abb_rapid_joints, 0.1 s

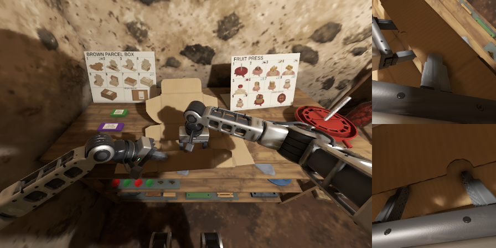R joints 61 17 -78 88 62 -92 67, 433 -30 815, 1 0 -100, -1 100 0, 85. L joints 16 49 -39 127 61 -56 74, 364 85 862, 29 -66 -70, -28 64 -72, 0. Torso joints 406. Base. Head 0 45. Camera 120 0 1281, 71 0 -71, 0 -100 0
T_ROB_R: MoveAbsJ [60.9,16.9,-77.5,88.1,61.6,-91.8,67.2], vmax, fine, tool0;
T_ROB_R: g_MoveTo 85.1;
T_ROB_L: MoveAbsJ [15.9,49.3,-38.8,126.9,60.8,-56.2,73.6], vmax, fine, tool0;
T_ROB_L: g_MoveTo 0.0;
Set_torso [405.5];
Set_base [0.0,0.0,0.0];
Set_head [-0.1,45.0];

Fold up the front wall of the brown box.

T_ROB_R: MoveAbsJ [60.0,16.9,-78.0,87.5,61.3,-91.0,67.1], vmax, fine, tool0;
T_ROB_R: g_MoveTo 85.5;
T_ROB_L: MoveAbsJ [12.5,53.2,-37.5,131.8,62.3,-54.4,73.3], vmax, fine, tool0;
